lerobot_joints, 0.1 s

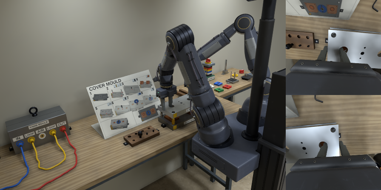R joints -34 33 -1 107 -21 53 47, 384 -21 117, 0 -1 -100, 1 -100 1, 39. L joints -22 18 -14 117 -21 49 23, 382 184 116, 1 0 -100, 1 -100 0, 39. Torso joints 526. Base. Camera -566 901 732, 78 -47 -41, -54 -84 -7
{"right_j1.pos": -33.9, "right_j2.pos": 32.8, "right_j3.pos": -1.1, "right_j4.pos": 107.2, "right_j5.pos": -21.1, "right_j6.pos": 53.2, "right_j7.pos": 47.0, "right_grip.pos": 35, "left_j1.pos": -22.0, "left_j2.pos": 18.3, "left_j3.pos": -14.0, "left_j4.pos": 117.5, "left_j5.pos": -20.8, "left_j6.pos": 49.1, "left_j7.pos": 23.4, "left_grip.pos": 35, "t1.pos": 526.3, "forward.pos": 0.0, "left.pos": 0.0, "turn_left.pos": 0.0}

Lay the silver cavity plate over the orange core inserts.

{"right_j1.pos": -34.1, "right_j2.pos": 32.9, "right_j3.pos": -0.9, "right_j4.pos": 107.3, "right_j5.pos": -20.9, "right_j6.pos": 52.8, "right_j7.pos": 47.2, "right_grip.pos": 0, "left_j1.pos": -21.7, "left_j2.pos": 18.5, "left_j3.pos": -14.1, "left_j4.pos": 117.3, "left_j5.pos": -20.8, "left_j6.pos": 49.3, "left_j7.pos": 23.0, "left_grip.pos": 26, "t1.pos": 527.0, "forward.pos": 0.0, "left.pos": 0.2, "turn_left.pos": 0.0}
